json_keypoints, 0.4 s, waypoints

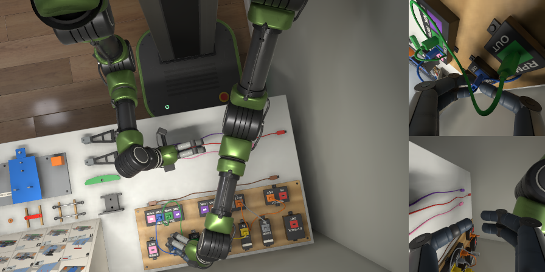R 397 -8 114, -7 97 -25, -7 25 97, 13, tips 0 -16 129, 12 15 130, -12 15 131. L 690 -155 42, -15 -68 -72, 81 33 -49, 9, tips 0 13 130, 12 -12 130, -12 -13 131. Base. Camera 461 -22 1401, -7 2 -100, 17 98 0
{"right": {"points": [405.8, -123.8, 144.3, 398.6, -12.1, 98.0, 396.2, -3.8, 130.4], "thumb": [0.0, -16.0, 129.4], "index": [11.5, 14.6, 130.5], "middle": [-11.5, 14.6, 130.5]}, "left": {"points": [707.7, -73.3, 128.3, 701.4, -150.3, 35.3, 678.2, -159.8, 49.2], "thumb": [0.0, 13.0, 129.8], "index": [11.5, -12.4, 130.5], "middle": [-11.5, -13.3, 130.9]}, "base": [0.0, 0.0, 0.000]}

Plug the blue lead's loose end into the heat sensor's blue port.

{"right": {"points": [405.8, -123.7, 144.3, 398.5, -12.0, 97.8, 396.1, -3.7, 130.6], "thumb": [0.0, -16.2, 129.5], "index": [11.5, 14.7, 130.7], "middle": [-11.5, 14.8, 130.7]}, "left": {"points": [708.0, -73.2, 128.3, 698.1, -151.7, 37.5, 682.0, -158.3, 47.2], "thumb": [0.0, 10.9, 129.0], "index": [11.5, -5.9, 130.5], "middle": [-11.5, -6.1, 131.1]}, "base": [0.1, -0.1, 0.000]}
